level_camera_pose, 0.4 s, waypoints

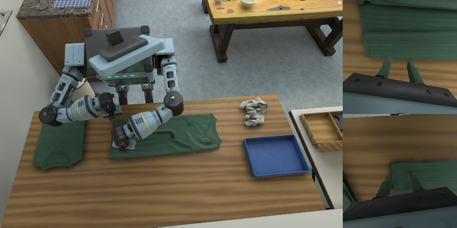R -344 1106 587, 0 100 0, 96 0 27, 44. L -240 1085 375, 0 100 1, 99 0 -11, 41. Base. Camera 1172, 1 87 49, 100 -1 0
R414777397500600500596500527044 L440771344500600501599500489041 B500500500

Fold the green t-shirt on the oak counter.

R414781397500600500599500510044 L418781341500600500600500509044
